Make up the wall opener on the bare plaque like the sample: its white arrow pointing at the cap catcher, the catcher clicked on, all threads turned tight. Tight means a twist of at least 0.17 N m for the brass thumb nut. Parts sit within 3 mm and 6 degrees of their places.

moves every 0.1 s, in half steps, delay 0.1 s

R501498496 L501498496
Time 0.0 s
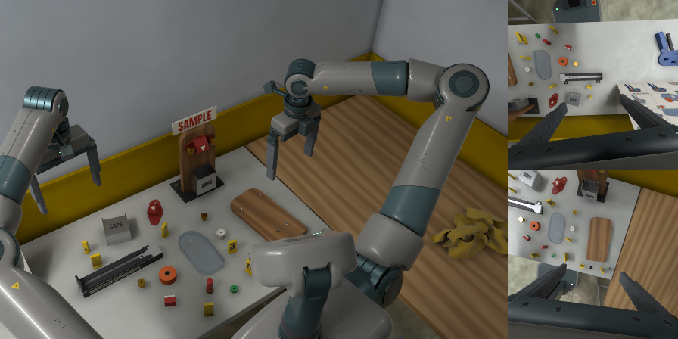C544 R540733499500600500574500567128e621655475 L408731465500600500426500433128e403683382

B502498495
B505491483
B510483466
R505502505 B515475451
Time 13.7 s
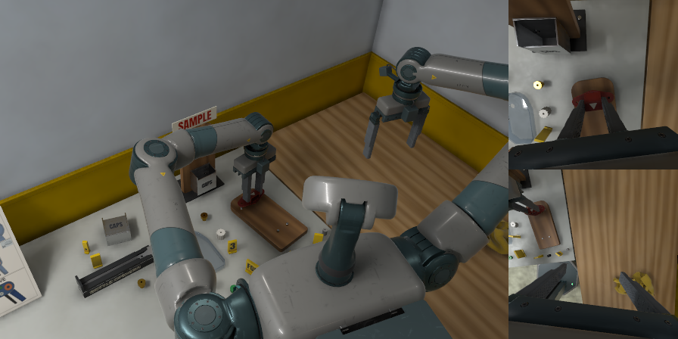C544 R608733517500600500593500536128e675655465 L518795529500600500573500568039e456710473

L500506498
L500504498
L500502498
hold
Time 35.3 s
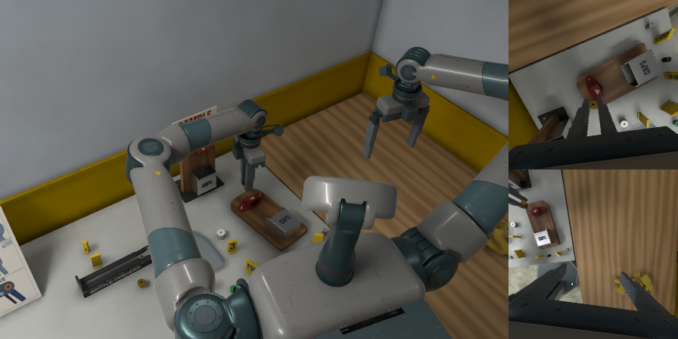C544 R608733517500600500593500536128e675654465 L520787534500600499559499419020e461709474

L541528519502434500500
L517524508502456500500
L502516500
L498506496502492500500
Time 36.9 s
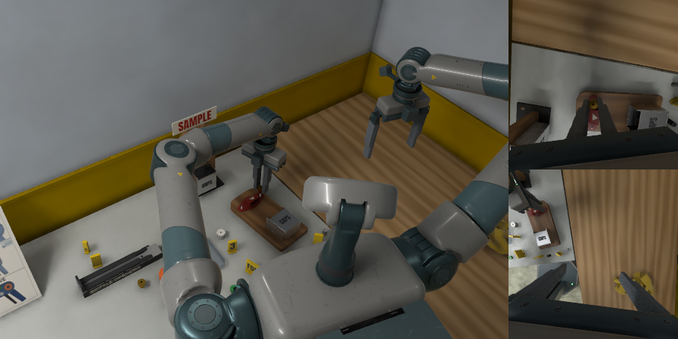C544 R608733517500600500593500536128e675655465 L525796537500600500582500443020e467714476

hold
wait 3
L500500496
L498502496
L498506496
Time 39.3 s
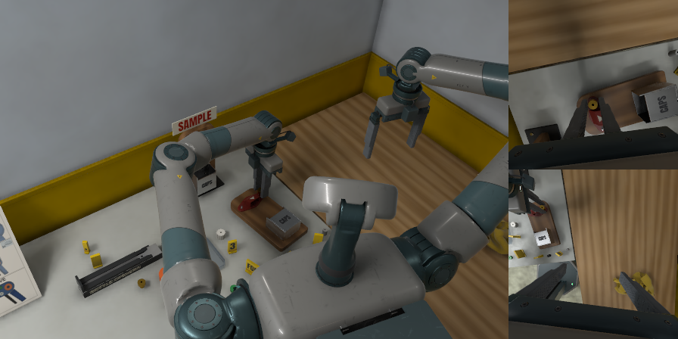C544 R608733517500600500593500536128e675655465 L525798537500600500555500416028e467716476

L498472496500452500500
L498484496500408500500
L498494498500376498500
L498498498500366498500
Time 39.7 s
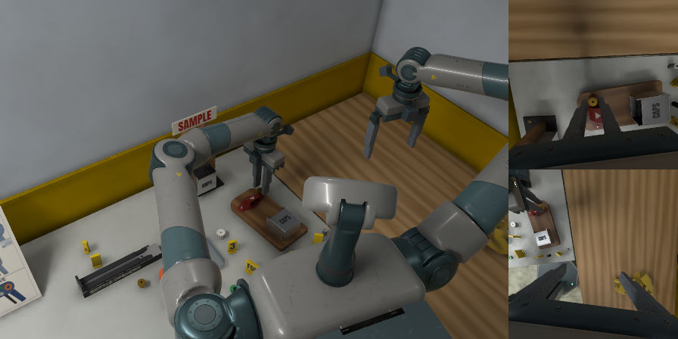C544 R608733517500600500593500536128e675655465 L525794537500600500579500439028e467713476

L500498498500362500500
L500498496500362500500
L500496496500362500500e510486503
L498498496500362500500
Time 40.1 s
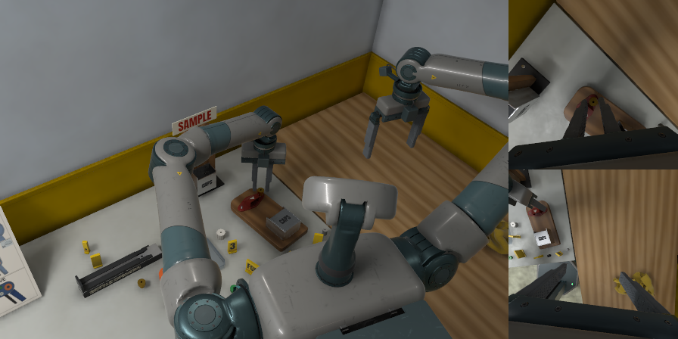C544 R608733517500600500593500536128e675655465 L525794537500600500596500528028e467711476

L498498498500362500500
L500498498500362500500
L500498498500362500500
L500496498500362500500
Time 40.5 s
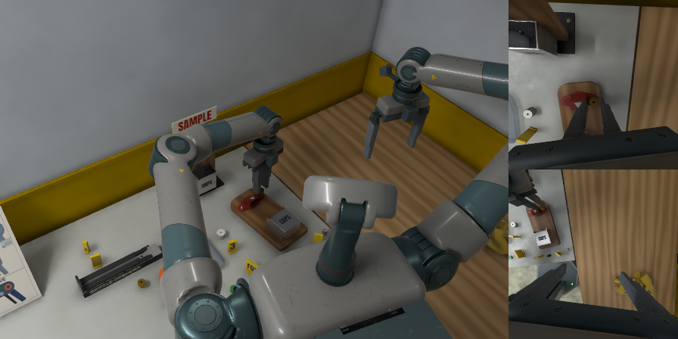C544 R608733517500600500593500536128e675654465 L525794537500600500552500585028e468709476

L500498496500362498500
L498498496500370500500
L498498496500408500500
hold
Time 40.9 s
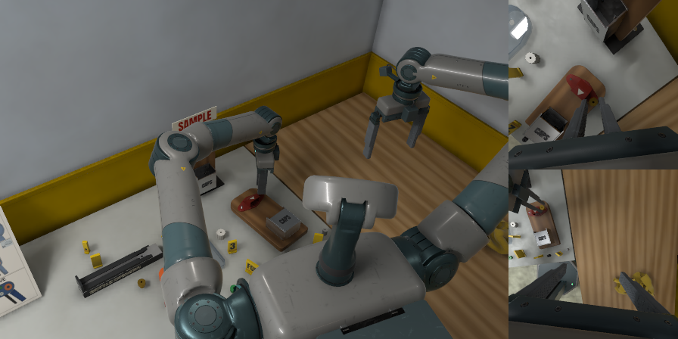C544 R608733517500600500593500536128e675654465 L525794537500600500469500595028e468707476

hold
hold
hold
L500498498500500500473
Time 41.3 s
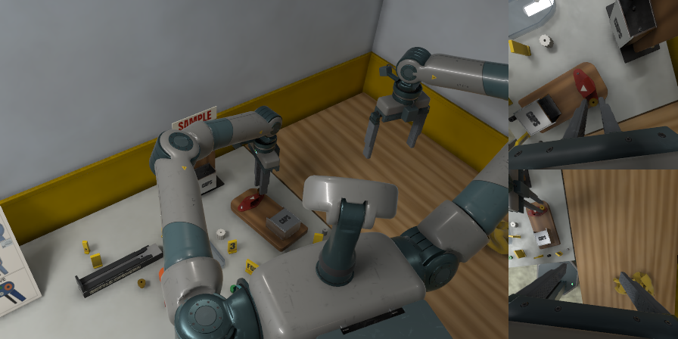C544 R608733517500600500593500536128e675654465 L525794537500600500463500593028e468707476

hold
hold
hold
hold
L498510498
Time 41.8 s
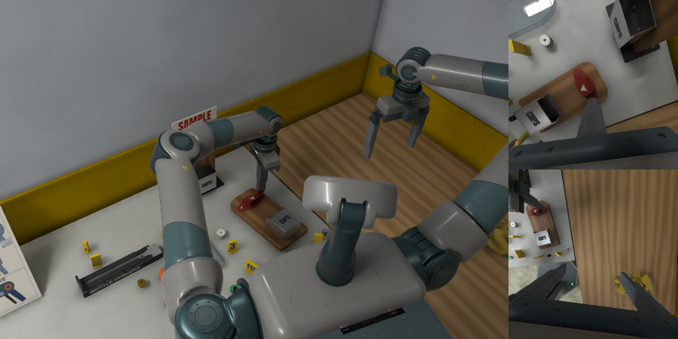C544 R608733517500600500593500536128e675654465 L525795537500600500463500593000e469707476

L498518498500508500500
L500518498500548500500
L500512498500592498500
L500512498500624498500
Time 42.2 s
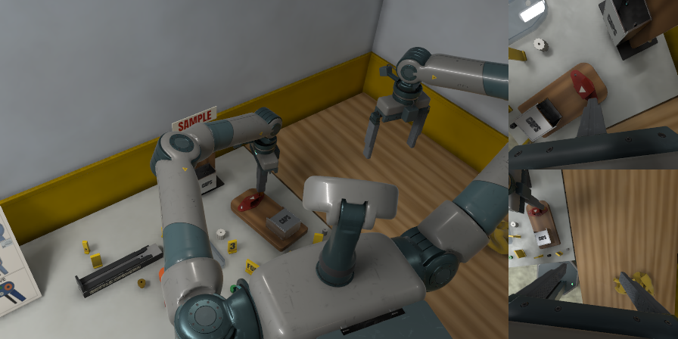C544 R608733517500600500593500536128e675654465 L525796537500600500495500600000e469709476

L500512498500636500500
L500512496502640500500
L500512496502642500500
L500512496500642498500
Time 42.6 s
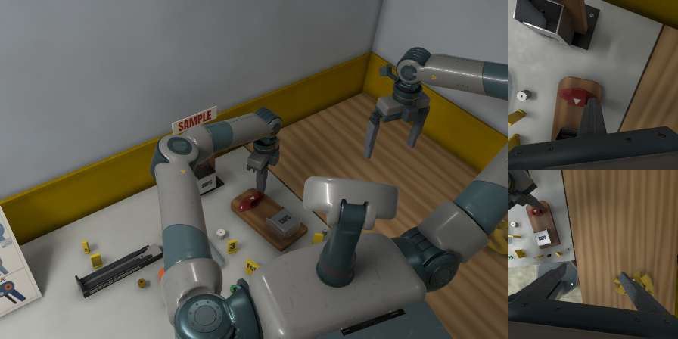C544 R608733517500600500593500536128e675654465 L525796537500600500571500570000e468711476

L500512496500642500500
L500512496500642500500
L500512496500642500500
L500512496500642500500
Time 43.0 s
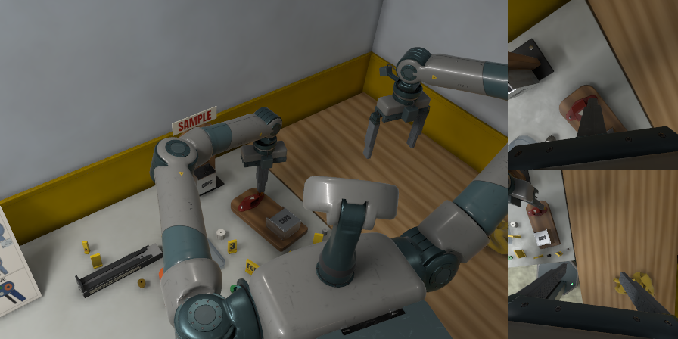C544 R608733517500600500593500536128e675654465 L525796537500600500600500503000e467713476

L498512496500640500500
L498512496500640500500
L498512496500642500500
L498512496500642500500
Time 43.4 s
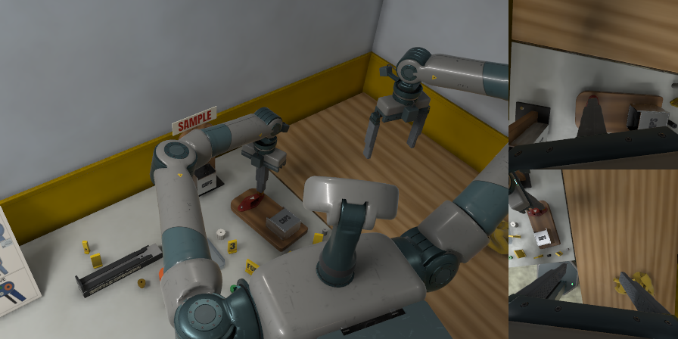C544 R608733517500600500593500536128e675654465 L525796537500600500560500420000e467715476

L498512496500642500500
L498512496500640500500
L498512496500640500500
L498512496500642500500
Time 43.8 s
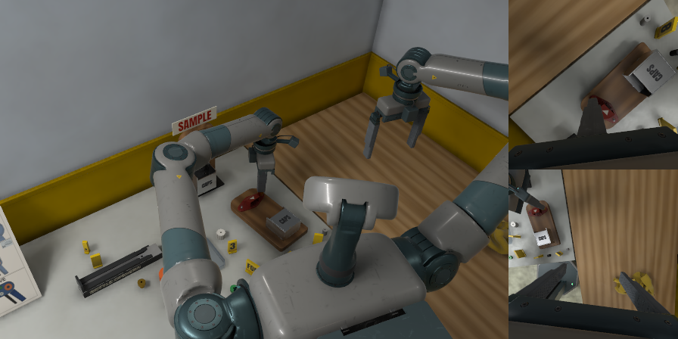C544 R608733517500600500593500536128e675654465 L525796537500600500490500400000e467716476

L498512498500642500500
L498512498500642500500
L498512498500640500500
L498512498500640500500
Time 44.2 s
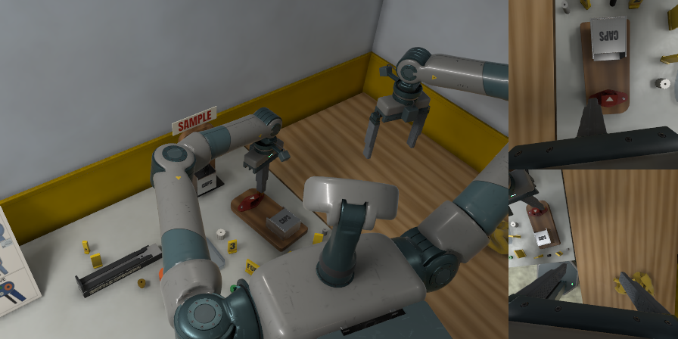C544 R608733517500600500593500536128e675654465 L525796537500600500413500451000e467717476

L498512498500640500500
L498512498500642500500
L498512498500642500500
L498512498502640500500
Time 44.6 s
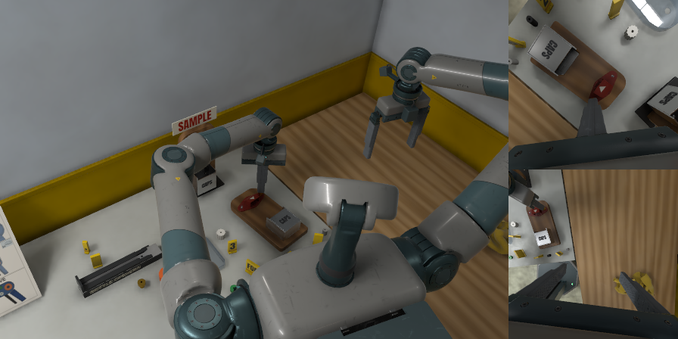C544 R608733517500600500593500536128e675654465 L525796537500600500406500533000e467718476

L498504498502608500500
L498494498
L498490498500490500500e504490502
L500490498500426500500e504488502
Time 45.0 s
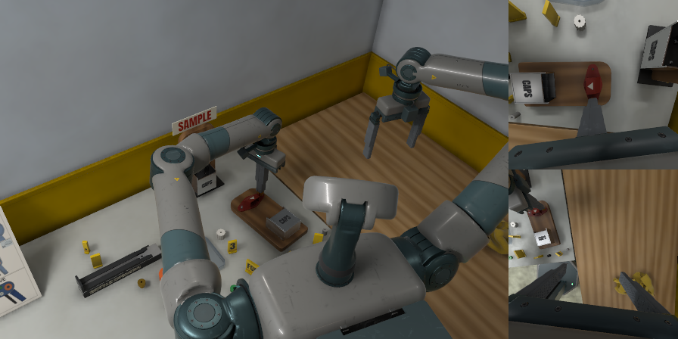C544 R608733517500600500593500536128e675654465 L525796537500600500421500561000e466718476

L500492496500384500500e506490499
L500496496500366500500
L500496498500360498500
L500498498500360498500
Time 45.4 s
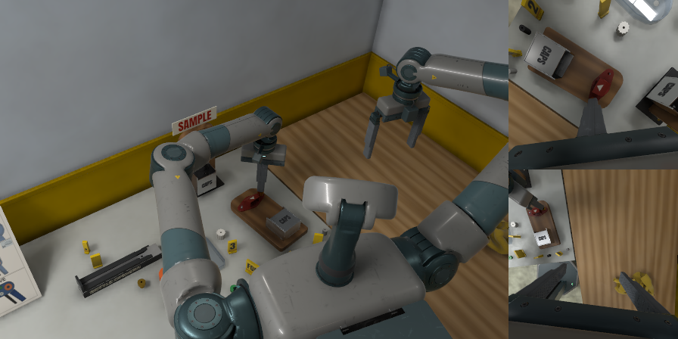C544 R608733517500600500593500536128e675655465 L525795537500600500402500481000e466716476

L498498498500360500500
L498498496500360500500
L500498496500360500500
L500498496500360500500
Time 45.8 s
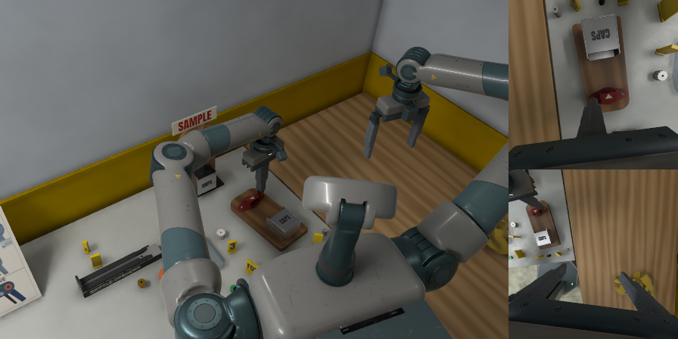C544 R608733517500600500593500536128e675655465 L525795537500600500441500419000e466715476

L500498498500360500500
L500498498500360500500
L500498498500360498500e506488501
L500498496500360498500
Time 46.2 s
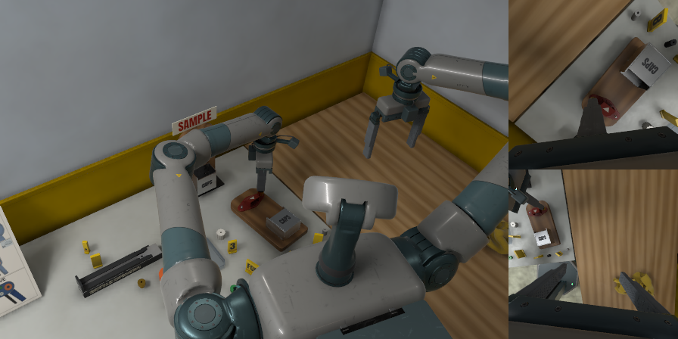C544 R608733517500600500593500536128e675655465 L525795537500600500532500405000e467714476

L498498496500360500500
L500498496500360500500
L500498498500360500500
L500498498500360500500
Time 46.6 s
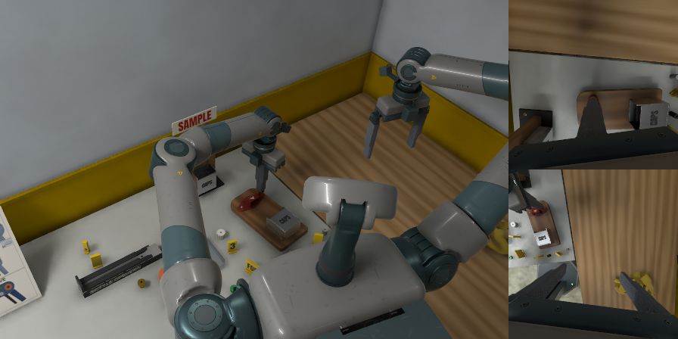C544 R608733517500600500593500536128e675655465 L525795537500600500588500452000e467712476

L500498498500360500500
L500498498500360500500
L498498498500360500500
L498498496500360500500
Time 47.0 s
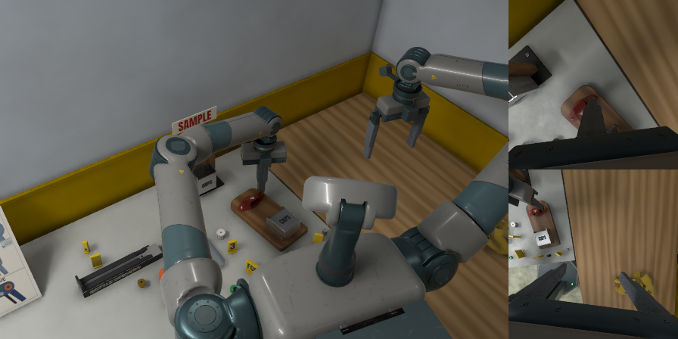C544 R608733517500600500593500536128e675655465 L525795537500600500594500535000e468710476

L498496496500360500500
L500496496500360500500
L500498498500360500500
L500498498500360500500
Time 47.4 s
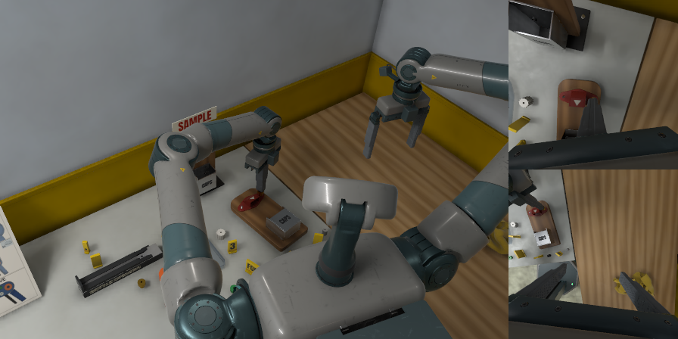C544 R608733517500600500593500536128e675655465 L525795537500600500536500593000e468708476

L500498498498360500500
L498498498500382500500
L498498496500426500500
L498498496
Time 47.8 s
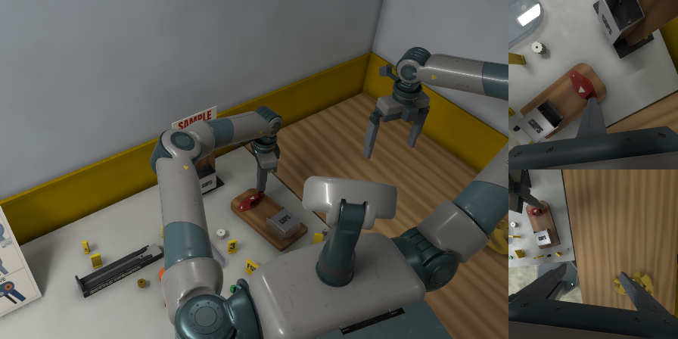C544 R608733517500600500593500536128e675655465 L525795537500600500466500594000e469706476

hold
hold
hold
L500508496
L500518496500508500500
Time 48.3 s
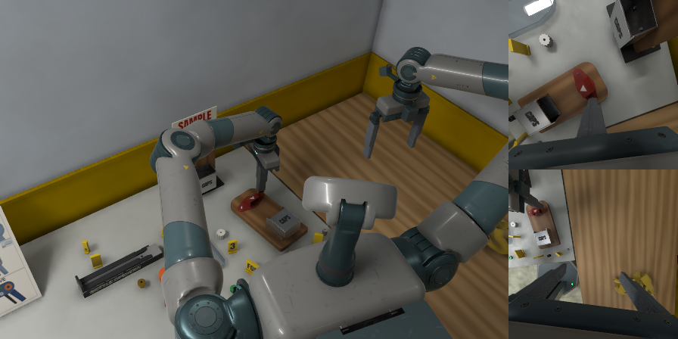C544 R608733517500600500593500536128e675655465 L525795537500600500462500593000e469706476

L500518496500548500500
L500512498500592500500
L500512498500626500500
L500512498500638500500
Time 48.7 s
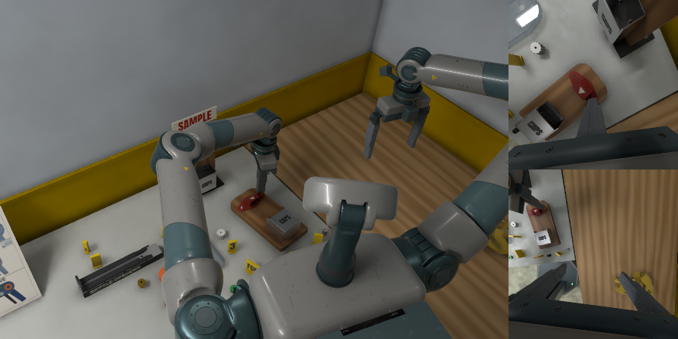C544 R608733517500600500593500536128e675655465 L525796537500600500505500600000e469708476

L500512498500640498500
L500512496500640498500
L500512496500642500500
L500512496500642500500
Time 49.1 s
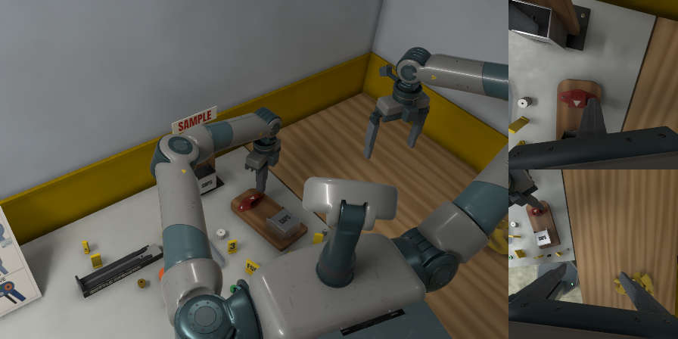C544 R608733517500600500593500536128e675655465 L525796537500600500578500563000e468711476

L500512496500642500500
L500512496500642498500
L500512496500642498500e502514502
L500512496500642500500e504512502
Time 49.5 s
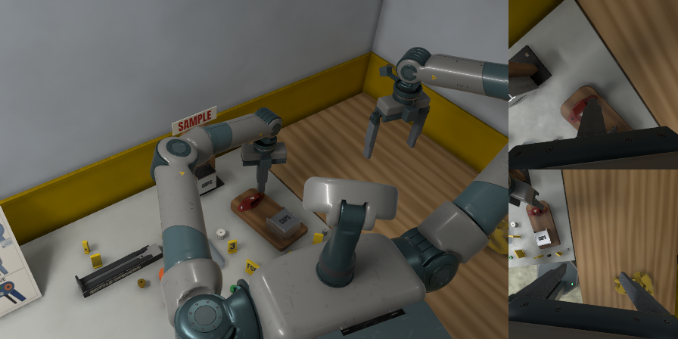C544 R608733517500600500593500536128e675655465 L525796537500600500598500482000e468713476

L500512496500642500500
L500512496500640500500
L498512496500640500500
L498512496500642500500
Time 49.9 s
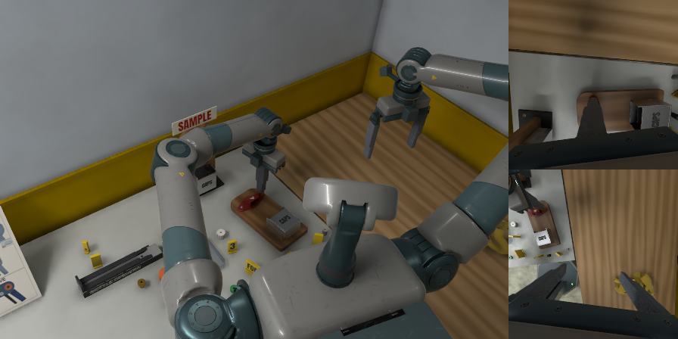C544 R608733517500600500593500536128e675655465 L525796537500600500561500421000e467714476

L498512496500642500500
L498512496500642500500
L498512496500640500500
L498512496500642500500
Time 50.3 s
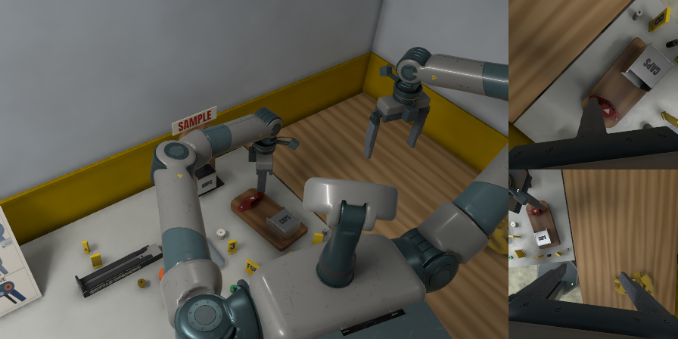C544 R608733517500600500593500536128e675655465 L525796537500600500480500402000e467715476

L498512496500642500500
L498512496500642500500
L498512498500640500500
L498514498500640500500
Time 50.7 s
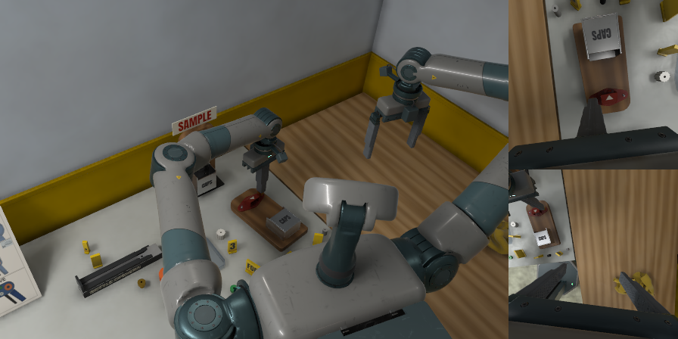C544 R608733517500600500593500536128e675655465 L525796537500600500408500460000e467717476

L498514498500640500500
L498514498500642500500
L498512498500640500500
L498506498500608500500
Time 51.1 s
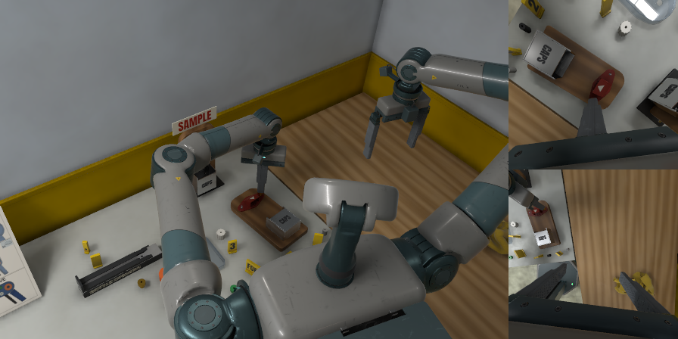C544 R608733517500600500593500536128e675655465 L525796537500600500409500542000e467718476

L498494498
L498490498500490500500
L500490498500426500500
L500492496500384500500e504490502
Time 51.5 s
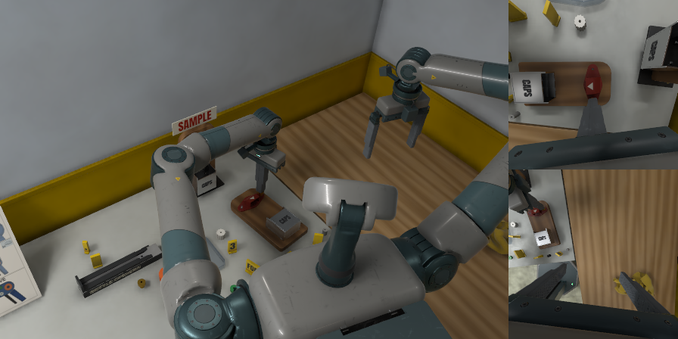C544 R608733517500600500593500536128e675655465 L525795537500600499413500549000e467718476

L500496496500366500500e506490499
L500496496500362500500
L500498498500360500500
L500498498500360500500
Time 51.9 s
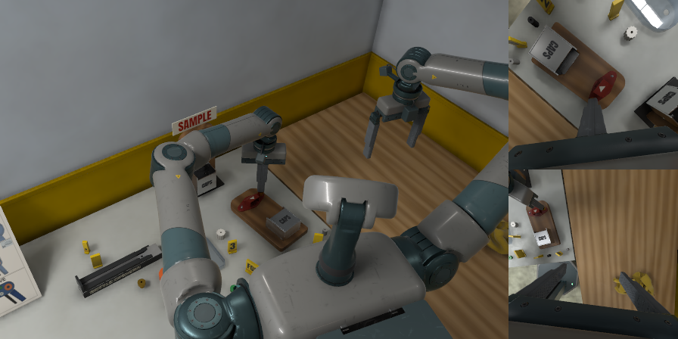C544 R608733517500600500593500536128e675654465 L525795537500600499402500480000e467716476

L500498498500360500500
L500498496500360500500
L500498496500360500500
L498498498500360500500
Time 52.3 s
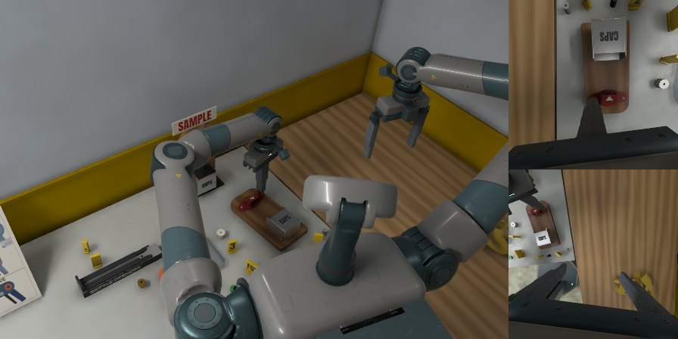C544 R608733517500600500593500536128e675654465 L525795537500600500451500413000e467715476

L498498498500360500500
L498498498500360500500
L500498496500360500500e508490503
L500498496500360500500
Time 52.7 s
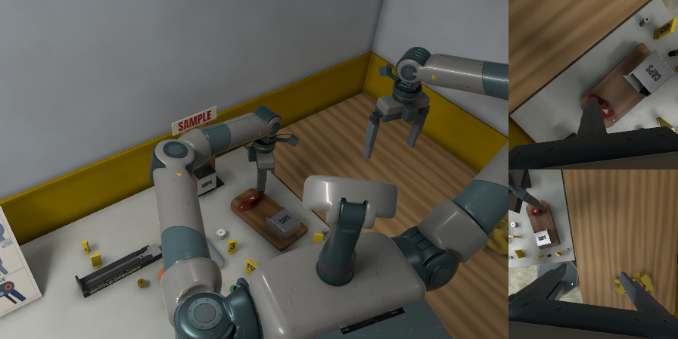C544 R608733517500600500593500536128e675654465 L525795537500600500533499406000e467714476

L500498498500360500500
L500498498500360500500
L498498498500360502500
L500498498500360500500
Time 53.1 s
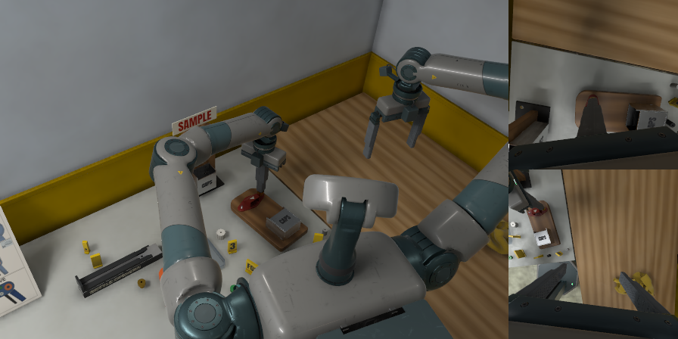C544 R608733517500600500593500536128e675654465 L525795537500600500593499462000e467711476

L500498496500360500500
L500498496500360500500e510486501
L498498496500360500500
L500496498500360500500
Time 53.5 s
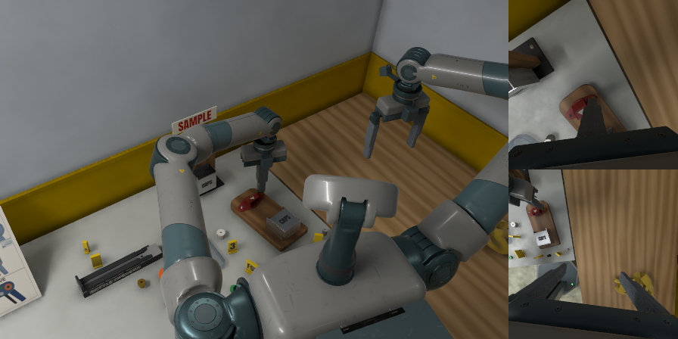C544 R608733517500600500593500536128e675655465 L525795537500600500589500545000e468709476

L498496498500360500500
L498498496498360500500
L498498498500360500500
L500498498500360500500
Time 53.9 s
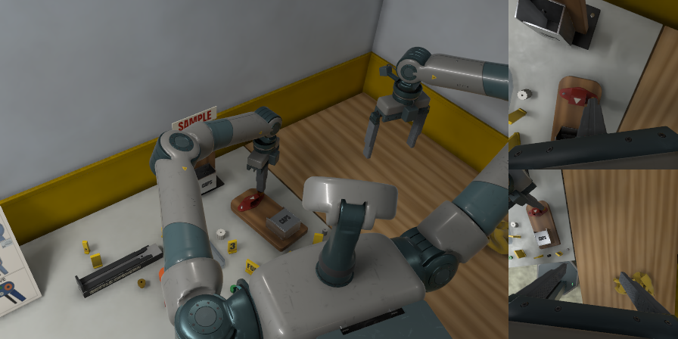C544 R608733517500600500593500536128e675655465 L525795537501600500515500599000e469706476

L500498498500382500500
L500498496500426500500
hold
hold
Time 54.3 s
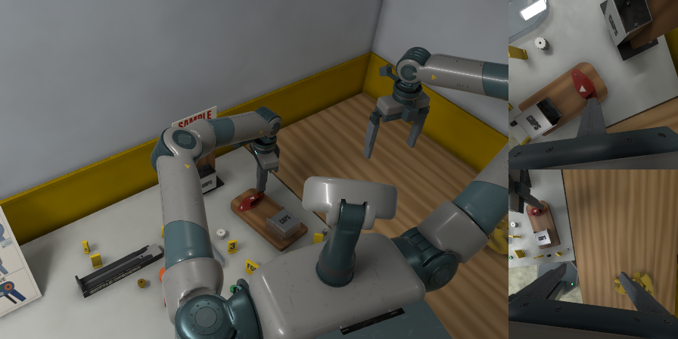C544 R608733517500600500593500536128e675655465 L525795537500600500463500593000e470704476

hold
hold
L498508498
L498516498498508502500
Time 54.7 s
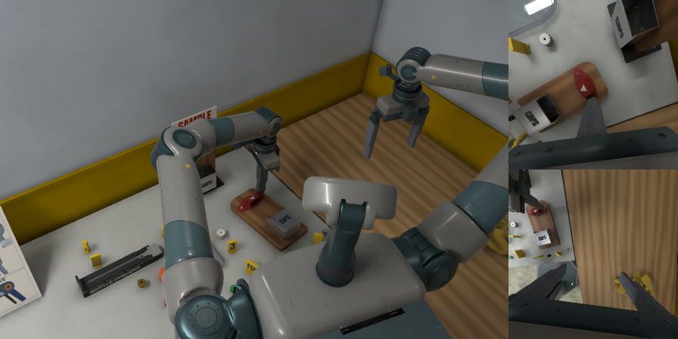C544 R608733517500600500593500536128e675655465 L525795537500600500462500592000e470704476

L498516498498548502500
L498512498500592500500
L498512498500626498500
L498512498500638498500
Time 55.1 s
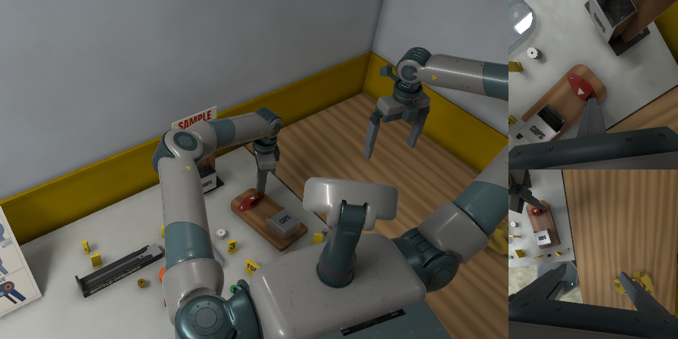C544 R608733517500600500593500536128e675655465 L525796537500600500515500599000e470707476

L498512496500640500500
L498512496500640500500
L498512496500642500500
L498512496498642500500
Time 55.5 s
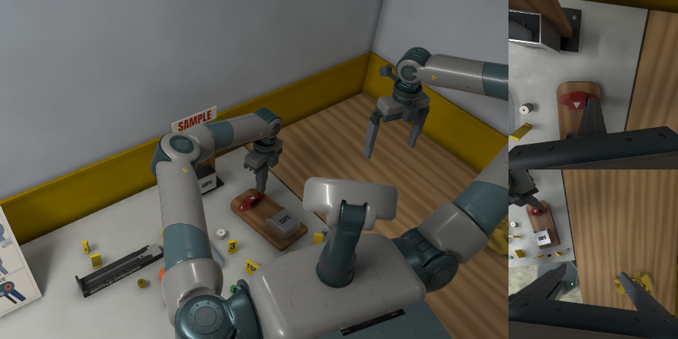C544 R608733517500600500593500536128e675655465 L525796537500600500584500554000e469710476

L498512496500642500500
L498512496500640500500
L498512496500640500500
L498512496498642500500
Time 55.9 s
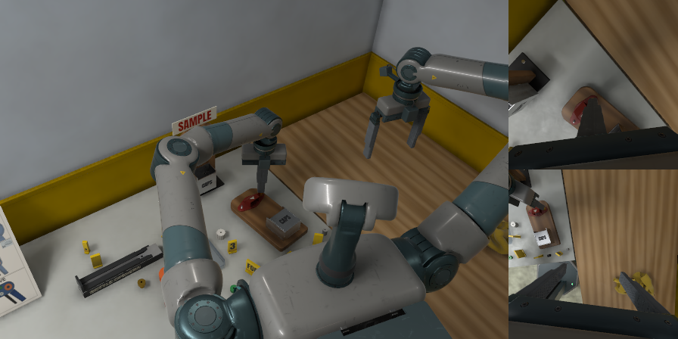C544 R608733517500600500593500536128e675655465 L525796537500600500596500473000e468712476

L498512496498642500500e504518502
L498512496498642500500e506512501
L498512496500642500500
L498512496500642500500
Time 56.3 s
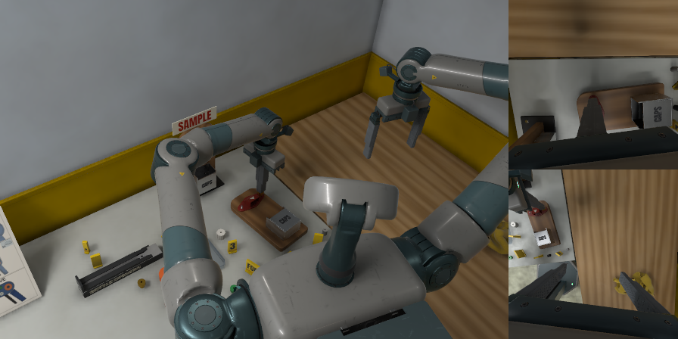C544 R608733517500600500593500536128e675655465 L525796537500600500552500415000e468713476

L496512496500640500500
L496512496498640500500
L496512496498640500500
L496512496500642500500
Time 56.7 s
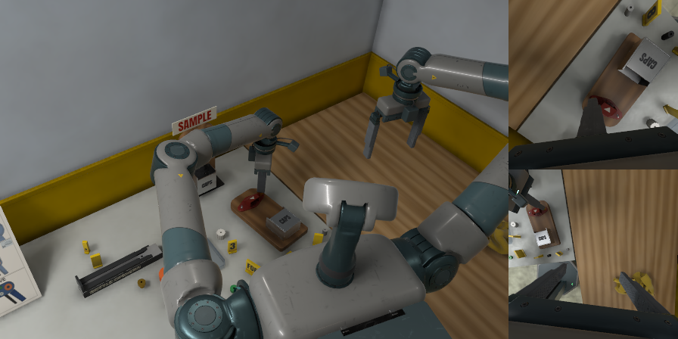C544 R608733517500600500593500536128e675655465 L525796537500600500471500404000e468715476

L496512496500642500500
L496512498500642500500
L496512498498640500500
L498512498500640500500
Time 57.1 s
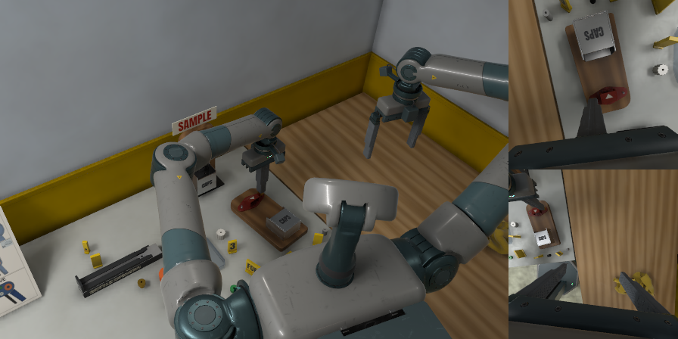C544 R608733517500600500593500536128e675655465 L525796537500600500409500459000e467717476

L498512498500642500500
L498512498500642500500
L498512498500640500500
L498504498500608500500
